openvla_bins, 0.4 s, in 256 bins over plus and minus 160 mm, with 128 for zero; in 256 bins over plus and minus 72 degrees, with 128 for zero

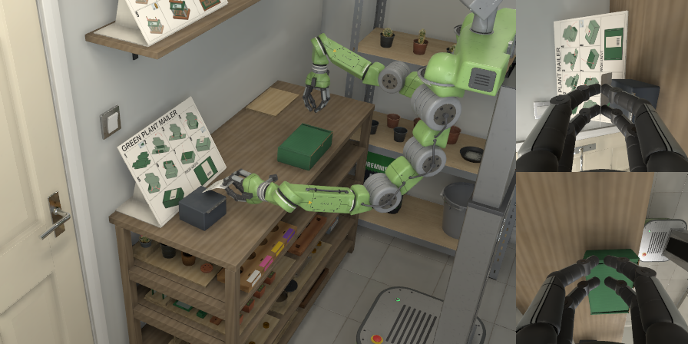R 229 -258 2534, -5 89 46, 88 26 -40, 6, tips 19 -11 147, 18 11 147, -18 11 147, -18 -11 147. L -89 37 2062, -71 -15 69, 22 89 41, 0, tips 18 5 146, 18 -8 146, -18 -8 147, -18 5 146. Base. Camera 1306, 2 -84 -55

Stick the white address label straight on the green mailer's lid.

128 128 128 128 128 128 13 128 128 128 128 128 128 128 128 128 128 128 128 170 90 180 123 131 121 0 128 128 128 128 128 128 128 128 128 128 128 128 128 128 128
